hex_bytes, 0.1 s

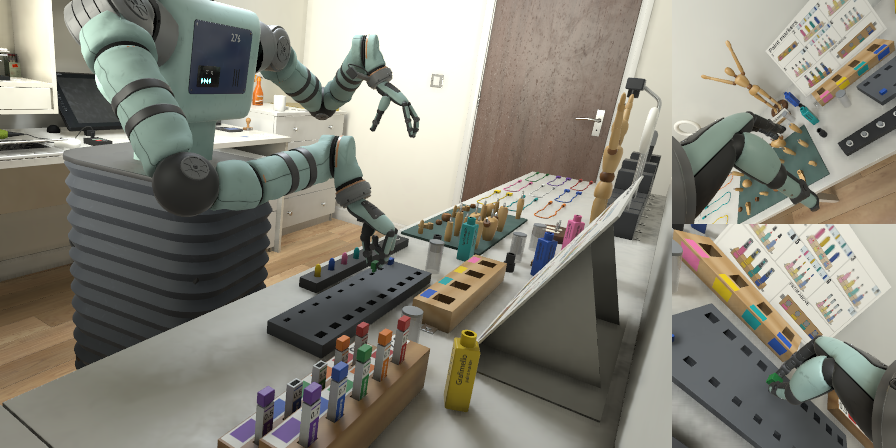R 103 326 848, 0 100 1, 82 0 -57, 1, tips 13 30 104, 14 47 105, 6 38 53. L 151 130 1239, 0 100 0, -91 0 40, 81, tips 13 10 103, 18 -89 104, 3 -90 105. Base. Camera 396, 3 29 96, 100 -10 0

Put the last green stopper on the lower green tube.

6F28607C7800800800FFF800800800800800800800800800800800800800800800000800800800800800800800800800800800800
